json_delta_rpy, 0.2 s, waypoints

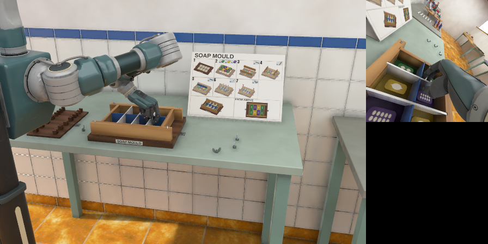R 508 -158 63, 8 -9 -99, 15 -98 10, 12, tips 15 33 124, 24 61 126, 6 60 125, -10 41 59, -22 41 53. Base. Camera -636 -881 669, 81 41 -42, 45 -89 -1

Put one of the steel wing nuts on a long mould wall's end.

{"arm": {"position": {"x": -0.1, "y": 0.3, "z": 2.7}, "thumb": {"thumb_x": 0.6, "thumb_y": 0.0, "thumb_z": 0.0}, "index": {"index_x": -0.9, "index_y": -0.1, "index_z": -1.0}, "middle": {"middle_x": 0.0, "middle_y": 0.5, "middle_z": 0.0}, "ring": {"ring_x": -0.1, "ring_y": 0.0, "ring_z": 4.5}, "little": {"little_x": 0.5, "little_y": -0.5, "little_z": 3.7}}}
